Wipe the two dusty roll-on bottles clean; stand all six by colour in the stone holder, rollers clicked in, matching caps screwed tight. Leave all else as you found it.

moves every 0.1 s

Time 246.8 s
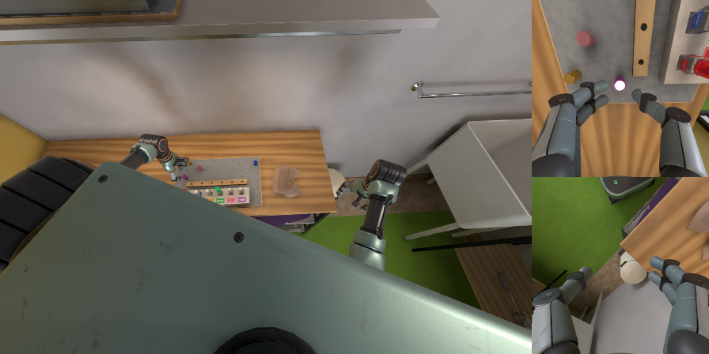C564 R584675310500600500424500565080t500451646i512548646m488548646e555626236 L397698350501600500498500400032t500525646i512476646m488476646e390604279 E522564

L500509499
hold
L500500499
hold
hold
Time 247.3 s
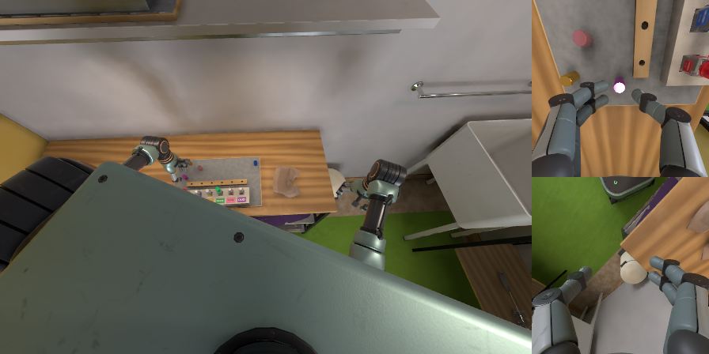C564 R584675310500600500424500565080t500451646i512548646m488548646e555626236 L397699350500600500498500400032t500525646i512476646m488476646e392605279 E522564

hold
L500507499
L501513499
L501515500
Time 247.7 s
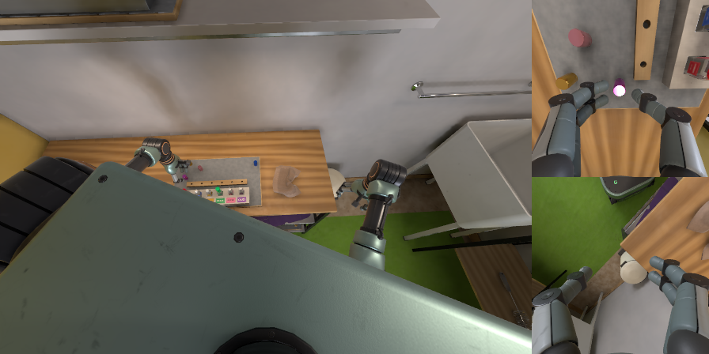C564 R584675310500600500424500565080t500451646i512548646m488548646e555626236 L397702350500600500498500400032t500525646i512476646m488476646e393607280 E522564

L500513500
L500508499
hold
L500501499
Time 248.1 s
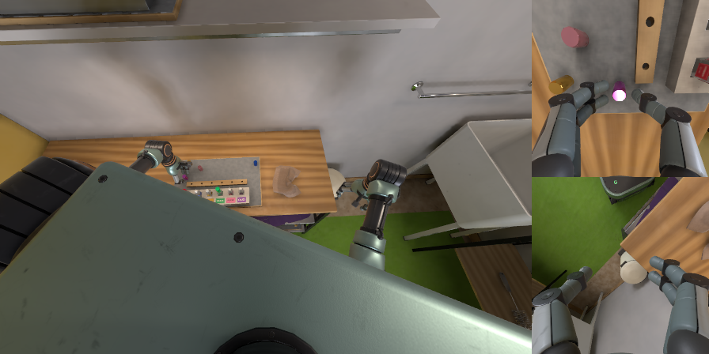C564 R584675310500600500424500565080t500451646i512548646m488548646e555626236 L397705350500600500498500400032t500525646i512476646m488476646e396609280 E522564

hold
Lt500495500i500503500m500504500
Lt500494500i500504500
Li500504500m500505500
Lt500494500i500504500m500505500
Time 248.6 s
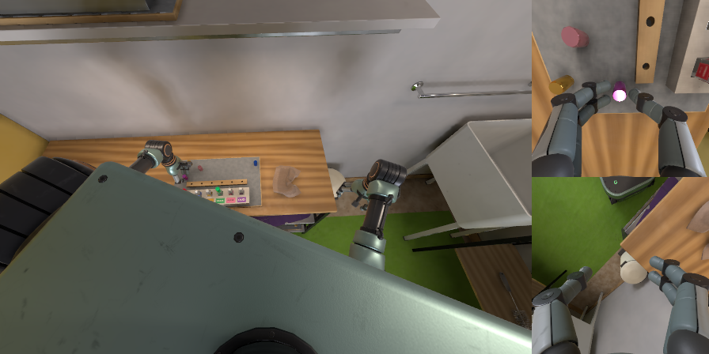C564 R584675310500600500424500565080t500451646i512548646m488548646e555626236 L397705350500600500498500400024t500520646i512479646m488479646e396609280 E522564

Lt500494500i500504500m500505500
Lt500494500i500504500m500505500
Lt500494500i500504500m500505500
Lt500494500i500504500m500505500
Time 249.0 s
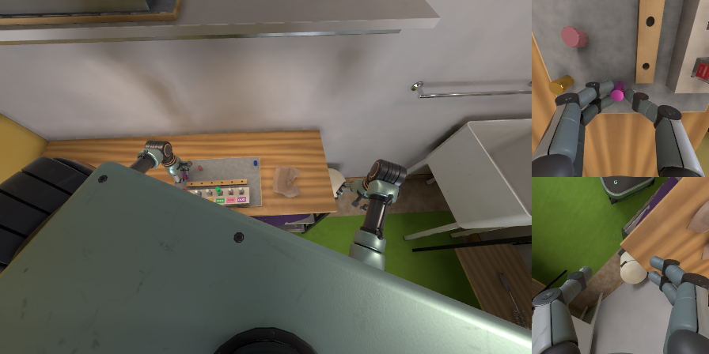C564 R584675310500600500424500565080t500451646i512548646m488548646e555626236 L397705350500600500498500400013t500514646i512483646m488484647e396609280 E522564

Lt500499499i500504500m500501500
Lt500497498i500501499m500502499
Lt500493497i500504499m500505498
Lt500488495i500506497m500508497
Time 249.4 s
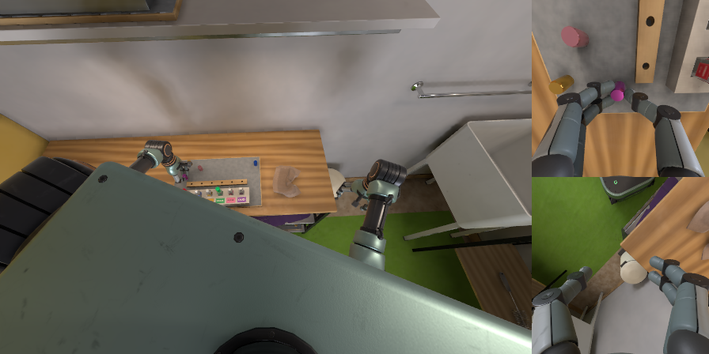C564 R584675310500600500424500565080t500451646i512548646m488548646e555626236 L397705350500600500498500400011t500513646i512484646m488485647e396609280 E522564

Lt500488495i500507497m500508497
Li500508497m500509497
hold
Lt500490496
hold
L500498499
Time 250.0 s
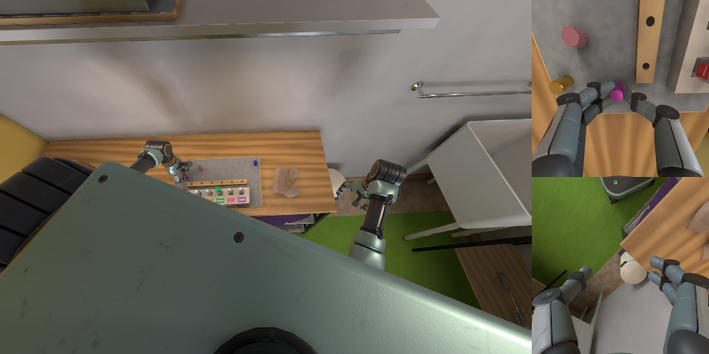C564 R584675310500600500424500565080t500451646i512548646m488548646e555626236 L397705350500600500498500400009t500511645i512485646m488486646e396609280 E522564

L500488499
L500477499
L500466499
L501459499499499500500
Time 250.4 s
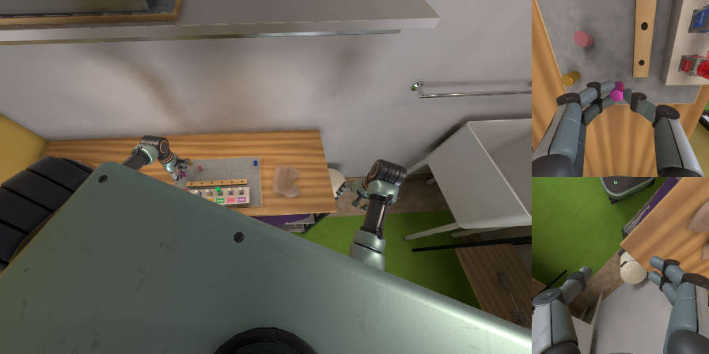C564 R584675310500600500424500565080t500451646i512548646m488548646e555626236 L397696350500600501498501400009t500511645i512485646m488486646e389603279 E522564

L504456498499495500500
L511461496500489500500
L526476492499476500500
L539491489499462500500
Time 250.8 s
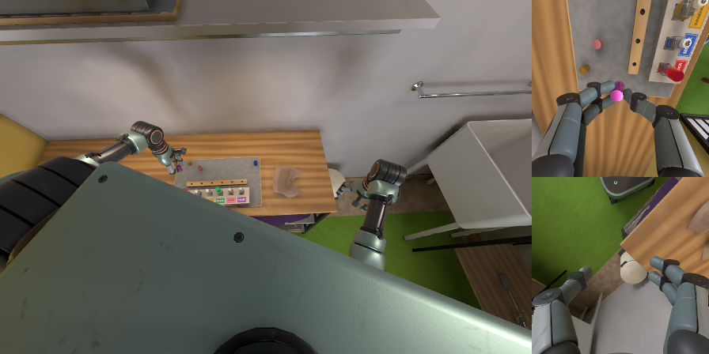C564 R584675310500600500424500565080t500451646i512548646m488548646e555626236 L402680349499600500516500401009t500511645i512485646m488486646e380591279 E522564

L547498487499454500500
L548500487499452501500
L550501486499449501500
L551501486499448501500
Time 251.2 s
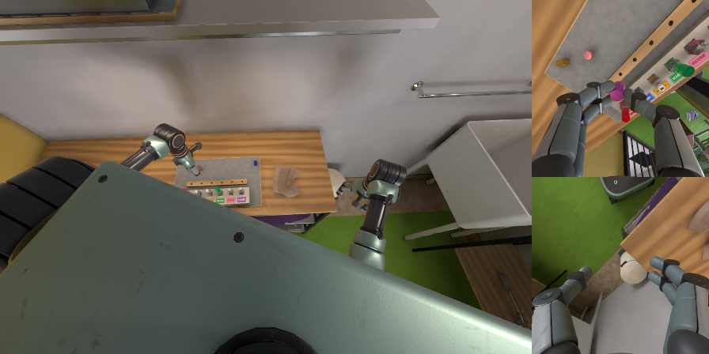C564 R584675310500600500424500565080t500451646i512548646m488548646e555626236 L422680343499600498576499435009t500511645i512485646m488486646e389604275 E522564

L552501485499447502500
L552501485499447502500
L553500485500447502500
L553500485500447503500
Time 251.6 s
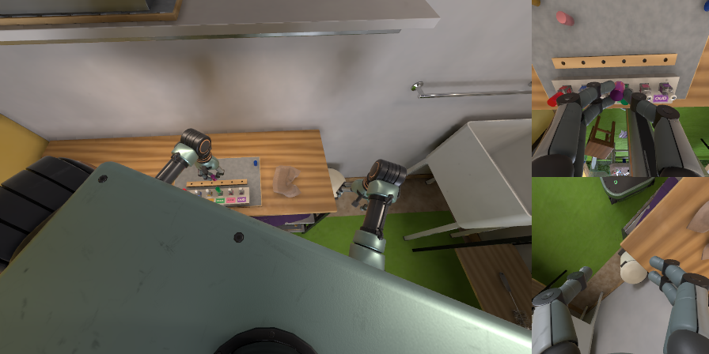C564 R584675310500600500424500565080t500451646i512548646m488548646e555626236 L442680338499600496600501497009t500511645i512485646m488486646e410620268 E522564

L552501484499447503500
L551501485500448503500
L543506488500456503500
L529513491500470502500
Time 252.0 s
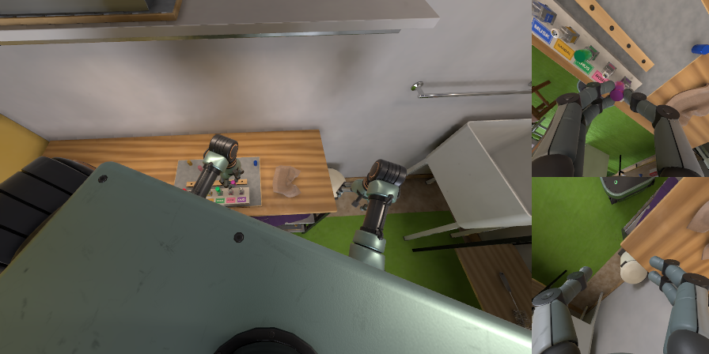C564 R584675310500600500424500565080t500451646i512548646m488548646e554626236 L466680331498600494569506572009t500511645i512485646m488486646e436628262 E522564

L515517495500484501500
L506518498500493500500
L500513499
hold
